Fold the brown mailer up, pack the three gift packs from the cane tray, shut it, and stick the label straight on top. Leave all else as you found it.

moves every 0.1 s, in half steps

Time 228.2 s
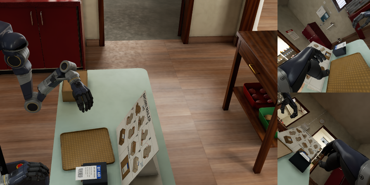C537 R410794487588546513542413525026t515527624i521567625m504567625r487568621l472570609e280780475 L436780579523588459452547574035t515478625i521428625m504427625r487427622l473425609e362802616

R576530561513542501500
R571536550510534500500
R559548531507522500500
R547554518
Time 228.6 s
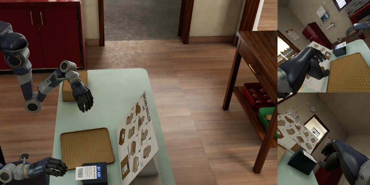C537 R426803497589546495547412507026t515527624i521567625m504567625r487568621l472570609e292798502 L436780580523588459452547574035t515478625i521428625m504427625r487427622l473425609e362802616

R524536510500504500500
R504512502500502500500
hold
hold
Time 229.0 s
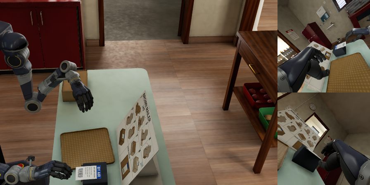C537 R429808498588546494547412506026t515527624i521567625m504567625r487568621l472570609e296800506 L436780579523588459452547574035t515478625i521428625m504427625r487427622l473425609e362802616

hold
R498498501
R507500503
R520504508 L498498501
